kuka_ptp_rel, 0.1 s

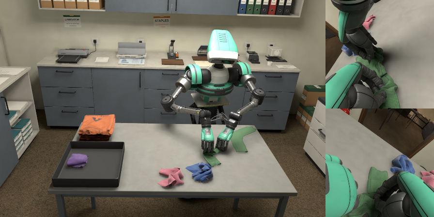R joints 54 49 -44 97 40 -72 50, 611 -263 38, 2 9 -100, 98 -22 0, 0, tips 16 48 121, 21 57 126, 4 54 124, -13 51 121, -28 52 109. L joints 85 0 -87 59 75 -48 3, 575 -172 16, 0 -1 -100, -55 84 -1, 0, tips 18 -44 121, 22 -60 125, 4 -58 124, -13 -54 122, -28 -56 109. Torso joints 216. Base. Camera 1927 -932 1012, -87 23 -44, 24 97 3

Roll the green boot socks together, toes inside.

R: GRIP(0.2)
